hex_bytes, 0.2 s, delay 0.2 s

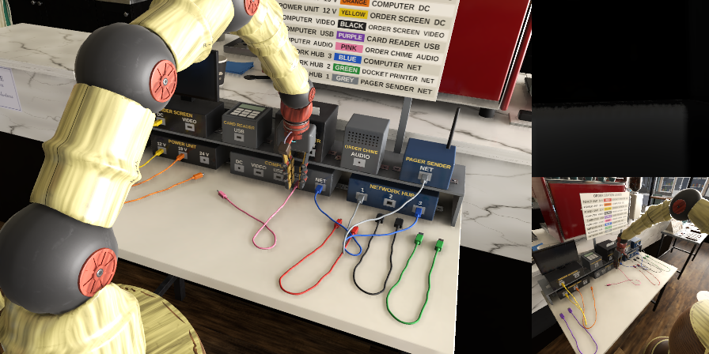R 103 633 1065, 7 98 17, 93 0 -36, 21. Base. Camera 682, 2 51 86, 100 -3 0

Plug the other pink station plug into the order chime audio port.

7686F775F84380F697BA5800800800
